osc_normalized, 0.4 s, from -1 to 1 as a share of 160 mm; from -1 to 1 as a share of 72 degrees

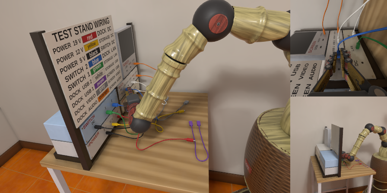R 721 -237 134, 31 -95 0, 0 0 -100, 11. Base. Camera 515 573 549, 14 -87 -48, -99 -10 -10

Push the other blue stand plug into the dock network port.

[0.034, -0.001, -0.001, 0.000, 0.000, 0.000, 1.00, 0.000, 0.000, 0.000]
